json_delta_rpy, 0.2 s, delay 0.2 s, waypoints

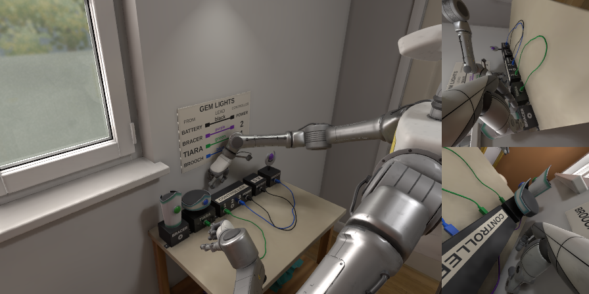R 792 -112 74, 24 -11 -96, 11 99 -8, 23, tips 15 24 122, 17 79 124, 7 47 76, -11 43 71. L 547 233 121, 77 17 -61, -21 98 0, 16, tips 15 -28 134, 16 -74 135, 7 -47 80, -11 -43 71. Base. Camera 68 752 777, 58 -71 -41, -78 -63 -1

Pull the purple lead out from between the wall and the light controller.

{"right": {"position": {"x": 2.0, "y": -0.5, "z": -14.3}, "rotation": {"roll": -0.6, "pitch": 1.0, "yaw": -2.1}, "grip": 0.28, "thumb": {"thumb_x": -0.4, "thumb_y": -3.9, "thumb_z": -0.8}, "index": {"index_x": -0.2, "index_y": 2.9, "index_z": -0.8}, "middle": {"middle_x": 0.0, "middle_y": 0.0, "middle_z": 4.4}, "ring": {"ring_x": 0.0, "ring_y": 0.0, "ring_z": 0.4}}, "left": {"position": {"x": 0.1, "y": 0.0, "z": -0.1}, "rotation": {"roll": -0.2, "pitch": 0.1, "yaw": -0.8}, "grip": 0.16, "thumb": {"thumb_x": 0.6, "thumb_y": 0.0, "thumb_z": 0.1}, "index": {"index_x": -0.3, "index_y": 0.3, "index_z": -0.1}, "middle": {"middle_x": -0.2, "middle_y": -0.4, "middle_z": -0.2}, "ring": {"ring_x": 0.0, "ring_y": 0.1, "ring_z": 0.0}}, "base": {"forward": 0.1, "left": 0.1, "turn_left": 0.0}}
